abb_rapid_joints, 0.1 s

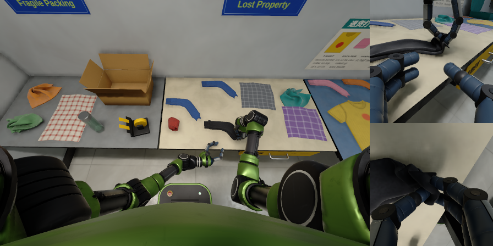R joints 20 1 93 20 -79 127, 459 -347 847, -22 -13 -97, -82 -52 25, 0, tips 0 -8 145, 12 6 147, -12 6 147. L joints -46 0 56 117 -51 -40, 384 -208 849, 65 -75 -9, -75 -66 0, 32, tips 0 25 145, 12 -24 146, -12 -24 147. Torso joints 725. Base. Head 0 62. Camera 97 -1 1712, 47 0 -88, 0 -100 0
T_ROB_R: MoveAbsJ [19.8,1.5,92.8,20.2,-78.9,126.9], vmax, fine, tool0;
T_ROB_R: g_MoveTo 0.0;
T_ROB_R: Set_thumb [0.0,-7.8,145.2];
T_ROB_R: Set_index [11.5,5.8,146.9];
T_ROB_R: Set_middle [-11.5,5.9,146.8];
T_ROB_L: MoveAbsJ [-45.5,0.1,55.6,117.3,-50.6,-39.6], vmax, fine, tool0;
T_ROB_L: g_MoveTo 32.0;
T_ROB_L: Set_thumb [0.0,25.2,145.1];
T_ROB_L: Set_index [11.5,-24.0,146.5];
T_ROB_L: Set_middle [-11.5,-23.7,146.6];
Set_torso [725.3];
Set_base [0.0,0.0,0.0];
Set_head [0.0,62.1];

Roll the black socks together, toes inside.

T_ROB_R: MoveAbsJ [14.9,6.1,88.2,12.5,-82.9,132.6], vmax, fine, tool0;
T_ROB_R: Set_thumb [0.0,4.3,139.9];
T_ROB_R: Set_index [11.5,-2.9,142.8];
T_ROB_R: Set_middle [-11.5,-3.9,142.4];
T_ROB_L: g_MoveTo 32.3;
T_ROB_L: Set_thumb [0.0,25.5,145.2];
T_ROB_L: Set_index [11.5,-24.4,146.7];
T_ROB_L: Set_middle [-11.5,-24.3,146.5];
Set_base [-0.2,0.0,0.0];
Set_head [0.2,62.1];
